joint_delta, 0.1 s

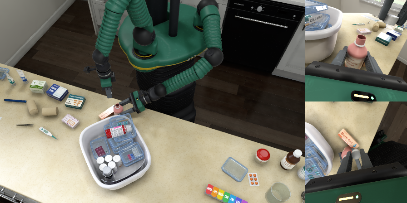R joints 61 10 -14 141 4 29 -147, 134 -458 152, 0 0 -100, -93 36 0, 26. L joints -26 97 57 85 121 16 -32, 187 -452 46, -23 -91 -34, -97 25 0, 50. Torso joints 776. Base. Camera 963 -696 1223, -50 30 -81, 52 85 -1

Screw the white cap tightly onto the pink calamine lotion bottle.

R456493540506494500498475 L499499500500501501499491 B500500500
